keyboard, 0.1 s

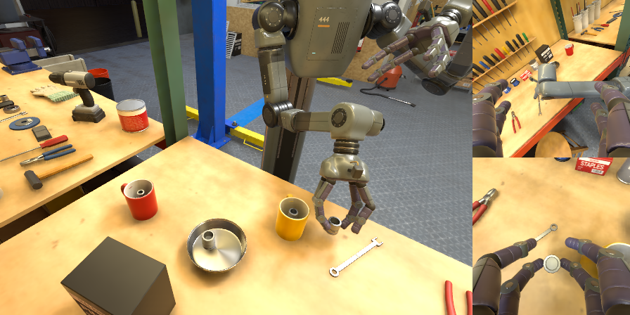R 280 498 395, -6 82 -57, -100 0 10, 50, tips 22 -35 175, 22 34 176, -22 24 179, -22 -23 179. L 435 181 656, -72 51 -47, -30 39 87, 151, tips 22 88 176, 22 -88 176, -22 -88 176, -22 88 176. Camera 578, 2 60 80, 100 -4 0

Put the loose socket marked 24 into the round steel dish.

R> r6 x1
